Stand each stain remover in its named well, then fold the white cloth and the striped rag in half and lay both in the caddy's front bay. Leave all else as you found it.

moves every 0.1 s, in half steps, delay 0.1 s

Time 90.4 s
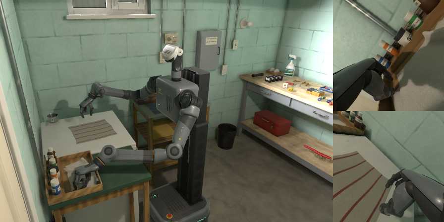C525 R353704671499600500419499441029t517515623i526577625m506544575r487540567e450682721 L395717489479588456584539538006t516470624i525439625m506456575r487460567e512692536

L476506490501500503500
L478504489t503498499
L482504491
L487504494
L493502496
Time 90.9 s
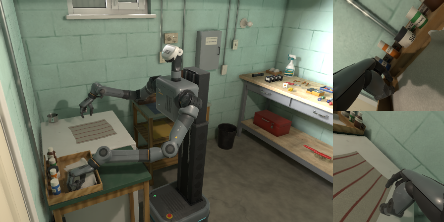C525 R353704671499600500419499441029t517515623i526577625m506544575r487540567e450682721 L389717487479588457584539538003t518467623i525439625m506456575r487460567e506690536

L497502498
hold
L498502499t500501501
hold
L500496500
L501490498t500501500
L511486502t499501500
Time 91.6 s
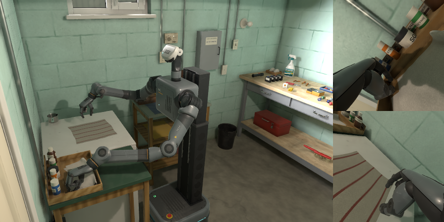C525 R353704671499600500419499441029t517515623i526577625m506544575r487540567e450682721 L388717487479587457584539538004t518468624i525439625m506456575r487460567e505689536

L526488511t499500500
L539496517
L541500518
L531506514
L516514508
